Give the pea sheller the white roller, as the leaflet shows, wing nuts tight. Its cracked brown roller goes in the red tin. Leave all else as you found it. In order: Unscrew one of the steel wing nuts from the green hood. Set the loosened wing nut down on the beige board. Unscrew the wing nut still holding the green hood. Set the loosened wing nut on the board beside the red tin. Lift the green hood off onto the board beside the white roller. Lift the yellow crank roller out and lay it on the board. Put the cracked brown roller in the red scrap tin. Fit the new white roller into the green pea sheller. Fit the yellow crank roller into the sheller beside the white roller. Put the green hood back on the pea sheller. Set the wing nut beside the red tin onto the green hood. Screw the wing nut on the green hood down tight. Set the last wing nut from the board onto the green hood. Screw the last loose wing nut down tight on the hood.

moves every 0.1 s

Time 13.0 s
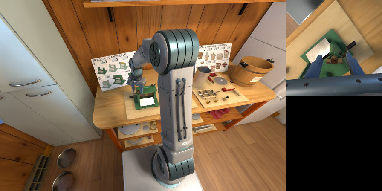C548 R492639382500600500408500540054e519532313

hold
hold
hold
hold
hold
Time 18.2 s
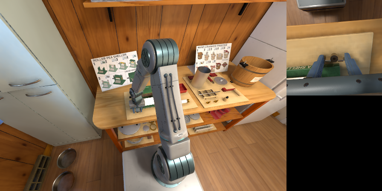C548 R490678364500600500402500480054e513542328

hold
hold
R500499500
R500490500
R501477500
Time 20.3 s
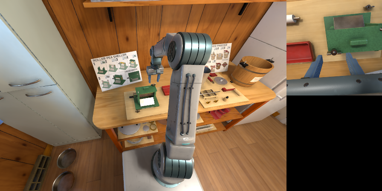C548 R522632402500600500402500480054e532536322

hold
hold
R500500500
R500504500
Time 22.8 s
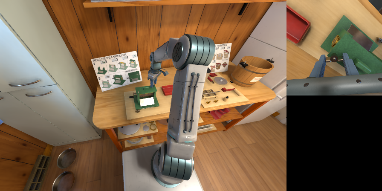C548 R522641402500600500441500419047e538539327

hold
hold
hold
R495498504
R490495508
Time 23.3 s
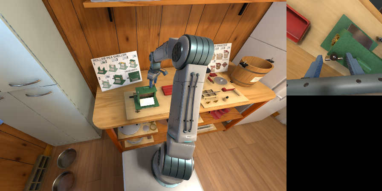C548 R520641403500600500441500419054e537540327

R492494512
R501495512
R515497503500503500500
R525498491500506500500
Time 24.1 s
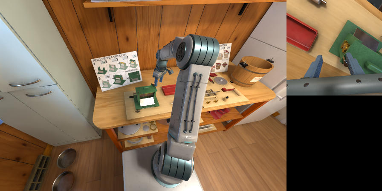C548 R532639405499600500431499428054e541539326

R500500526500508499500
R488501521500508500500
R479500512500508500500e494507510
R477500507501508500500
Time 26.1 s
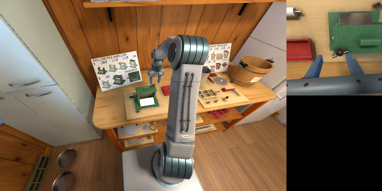C548 R525639403501600500403501476054e534539327

R512500474500508501500
R518500479500508500500
R522499493500508500500
R525499509499508500500
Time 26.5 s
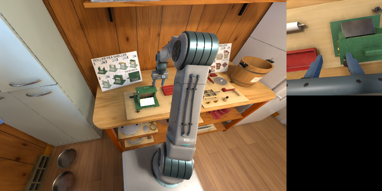C548 R530638397500600501401500486054e536535321

R518500520499508500500
R505500524500508500500
R492500522500508500500
R487500519500509499500
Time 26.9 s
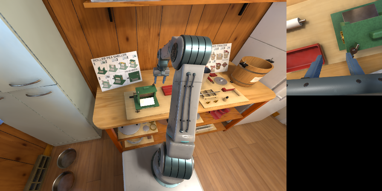C548 R533638406500600499400500498054e536539327

R480500506500509500500
R474500491501508500500
R479499478501508500500
R490499472500508500500
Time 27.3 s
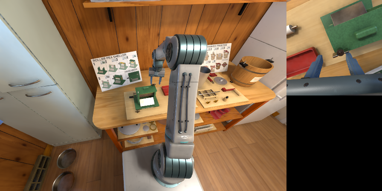C548 R525638402500600500401500510054e532538326

R502500471499508501500
R509500474500508501500
R518500487500508500500
R526499500500508500500
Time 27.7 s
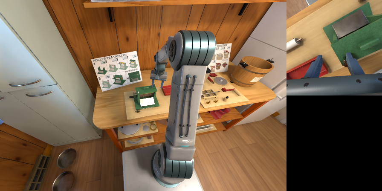C548 R530638395500600500402500521054e532534319

R524499514499508500500
R514500522500508500500
R501500524500508500500
R494500522500508500500
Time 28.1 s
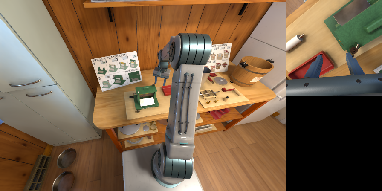C548 R534638402499600500405500532054e534537324

R484500512500508500500
R473500502500508499500
R471502498500506500500
R477504501
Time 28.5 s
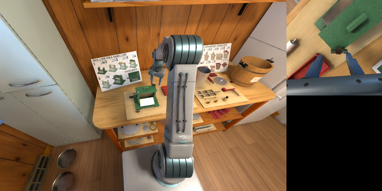C548 R525638404500600500409500541054e530539326

R487506498
R492506492
R495504491
hold
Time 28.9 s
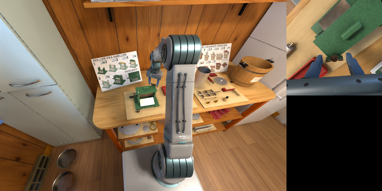C548 R522640402500600500409500541054e528538326

hold
hold
R500499499
R500500499500500500460
R500500500500500500460
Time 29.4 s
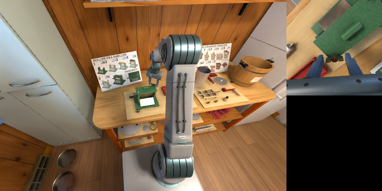C548 R522641402500600500409500541039e528538325

R500500500500500500460
R501500500500500500490
R501500500500492500490
R501500500500471499490
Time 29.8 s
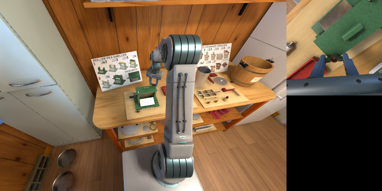C548 R522641402500600500406500534039e529538326

R501500500501453499500
R500500500501447500500
R500500500500451500500
R500500500500456499500
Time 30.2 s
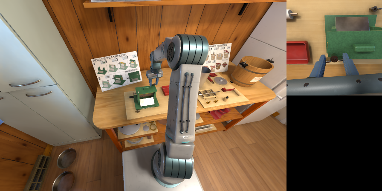C548 R522641402500600499406500465039e533539326

R500499500501465499500
R500497500500480500500
R500496500
hold
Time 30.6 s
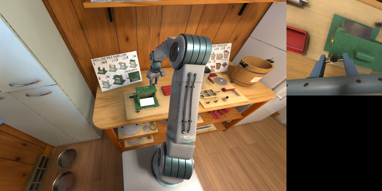C548 R522640402500600500418500443039e535539326

hold
hold
hold
R502486500
R506474500
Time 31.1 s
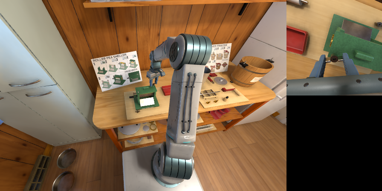C548 R522638402500600499417500444039e535538325

R522478499e511494489
R538497498500501500500
R547518498500502500500
R545531499500502500500
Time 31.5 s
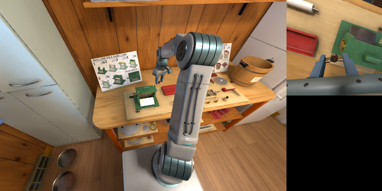C548 R534635401500600500417500445039e540537323

R541540498
R540543499500502500500
R538545498
R536545498
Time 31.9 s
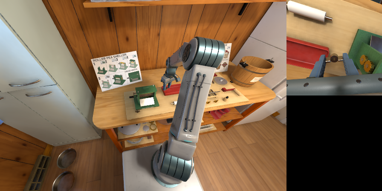C548 R551652400500600499416499446039e548542329

R534546499501501499500
R532546499
R524543499500501500500
R515536499500501500500
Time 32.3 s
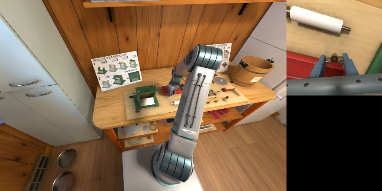C548 R563670399500600500415500447039e555551336

R507525500
R502516500
R500508500
hold
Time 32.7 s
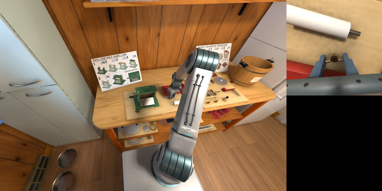C548 R565678400500600500415500448039e557555339

hold
R500500500
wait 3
R500500500500500500515
hold
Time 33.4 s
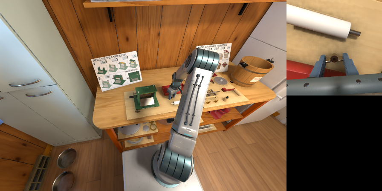C548 R565678400500600500415500448039e557555339

hold
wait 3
R500495500500499500500
R500482500500498500500
R497468499500494500500
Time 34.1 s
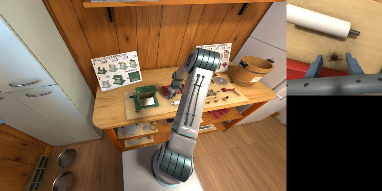C548 R565675399500600500415500447054e556554338

R492455498500487500500
R484450497500481500484
R475449497500478500500
R467454496500476500500
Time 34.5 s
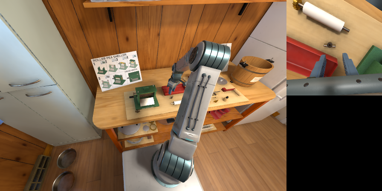C548 R561659399500600500427500432038e554544329

R461459495500475500500
R456465494500474500500
R452469493500474500500
R450473493499473500500
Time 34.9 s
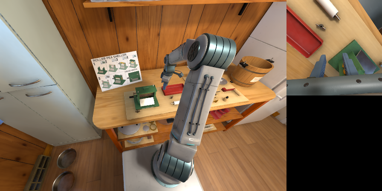C548 R542641397500600501459501409038e547537321

R449476493499473500500
R447480493500473500500
R446483493500473500500
R448488493500474500500
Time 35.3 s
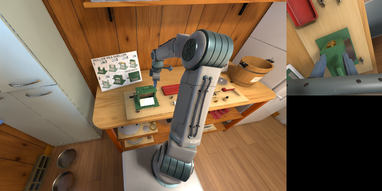C548 R521633394501600500496500400038e541534318

R456494495500478501500
R467498495500484501500
R483500497500492500500
R494500499500497500500
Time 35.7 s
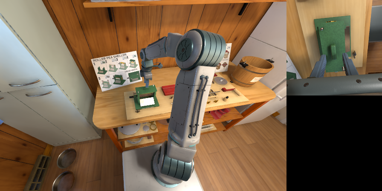C548 R507631392500600500520500402038e538534319

hold
hold
hold
R501509501
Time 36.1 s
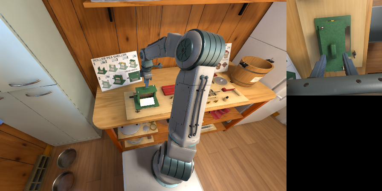C548 R507631392500600500520500402038e538534319

R501517501
R500522501
R500519500
R500515500
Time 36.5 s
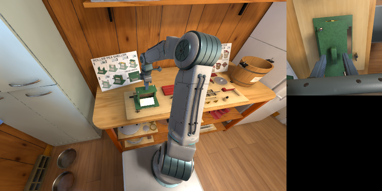C548 R507638393500600500520500402038e538536322

R500512500
R500507500
hold
hold
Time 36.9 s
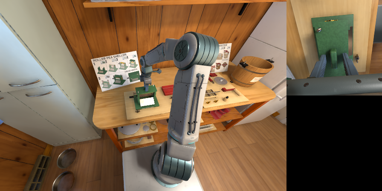C548 R507642393500600500520500402038e538537324

R501500500500500500462
hold
R500500500
hold
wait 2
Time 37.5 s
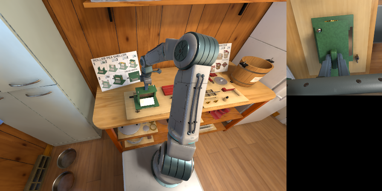C548 R507642393500600500520500402013e538537324

R500485500500501500500
R503471499500503500500
R512464497500513500500
R523469494500524500500
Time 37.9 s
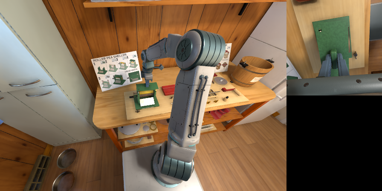C548 R510632392500600500509500400014e538534319

R530480493500532500500
R532490492500534500500
R532499492500534500500
R531502493500534500500
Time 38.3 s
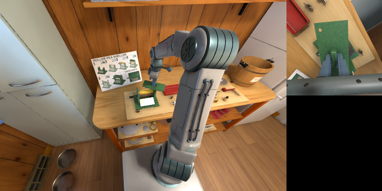C548 R523628389500600500463500407013e538530311

R531506492499534500500
R532508492499533500500
R532512493500533500500
R532516493500533500500
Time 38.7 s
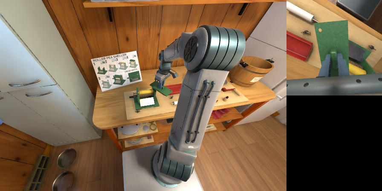C548 R535632385500600500424500435013e540530309

R531523492500534500500
R530532492500533500500
R525542494500527500500e512510517
R519551496500520500500
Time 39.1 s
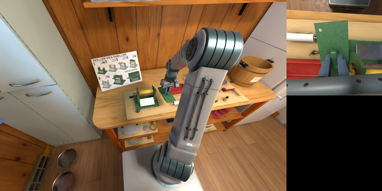C548 R546644383500600500405500468013e543532313

R512557497500512500500
R506557498500507500500
R502551499
R501542500
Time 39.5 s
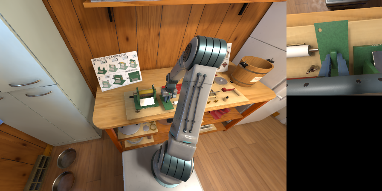C548 R549669382500600500402500480013e547540326

R500529500
R500517499
R500507500
R500502500
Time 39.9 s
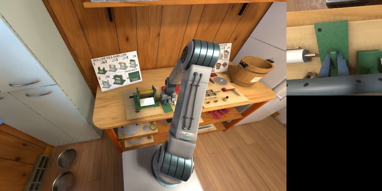C548 R549675382500600500402500480014e547544331

hold
hold
R500499500500500500500
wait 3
R500500500500500500524
hold
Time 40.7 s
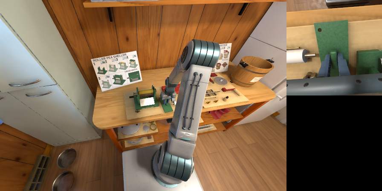C548 R549675382500600500402500480031e547544331

hold
hold
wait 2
R500495500
R499482500500497500500
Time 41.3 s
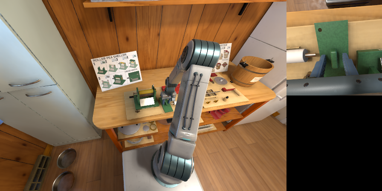C548 R549674382500600500402500479037e547544331

R498468500500491500500
R494456501500481500500
R489452502500472500510
R482453504500467500500
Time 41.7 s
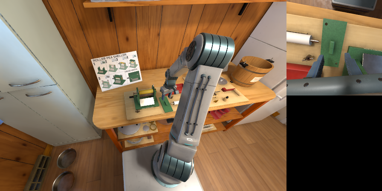C548 R547659382500600500409500458047e546537321

R476459505500467500500
R471466507500467500500
R468472508500467500500
R465477509500467500500
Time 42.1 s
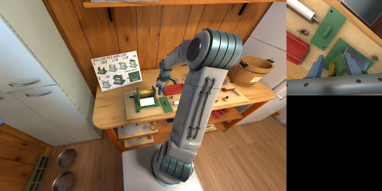C548 R536644385500600500438500421047e544533315

R463482509500468500500
R462486508500467500500
R462489509500467500500
R462491509500467500500
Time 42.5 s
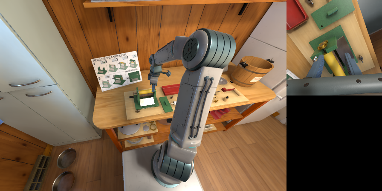C548 R521638389500600500480500402047e542533317

R463494509500469500500
R468496507500474500500
R476499505500481500500
R488500503500490500500
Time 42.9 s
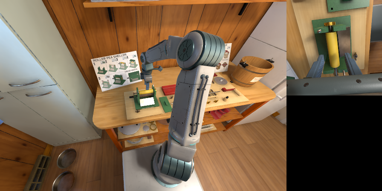C548 R508636392500600500517500401047e540536321

hold
hold
R500512501
R500524501
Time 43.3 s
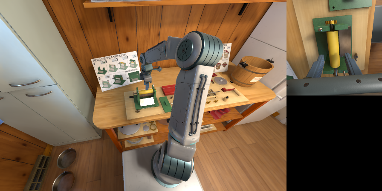C548 R507639393500600500520500402047e540537323

R501532501
R501530501
R500524500
R500518500
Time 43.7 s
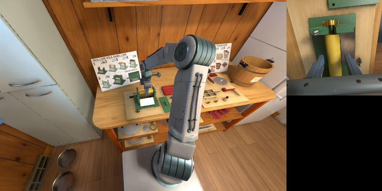C548 R507650393500600500520500402047e540541328

R500509500
hold
hold
R500500499500500500460
R500500499500500500460
